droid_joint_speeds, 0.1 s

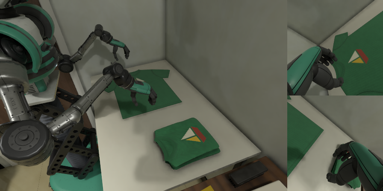R joints 19 62 -29 126 -145 71 -132, 442 -242 941, 0 0 -100, 100 0 0, 50, tips 15 14 124, 21 79 125, 4 80 125, -12 80 122, -28 82 109. L joints 8 17 -3 128 12 -94 13, 445 223 965, 0 0 -100, -100 -1 0, 50, tips 15 -15 124, 21 -80 125, 4 -80 125, -12 -80 122, -27 -82 109. Torso joints 325. Base. Camera 305 -790 1419, 20 76 -62, 95 -31 -8

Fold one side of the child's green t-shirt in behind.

[0.00, -0.17, -0.15, -0.01, -0.23, 0.04, 0.07, 0.48, 0.000, 0.000, 0.000, 0.000, 0.000, 0.000, 0.000, 0.000, 0.000, 0.000, 0.000, 0.000, 0.000, 0.000, 0.000, -0.19, 0.03, 0.08, -0.02, 0.03, 0.19, -0.05, 0.48, 0.000, 0.000, 0.000, 0.000, 0.000, 0.000, 0.000, 0.000, 0.000, 0.000, 0.000, 0.000, 0.000, 0.000, 0.000, 0.000, 0.000, 0.000, 0.00]
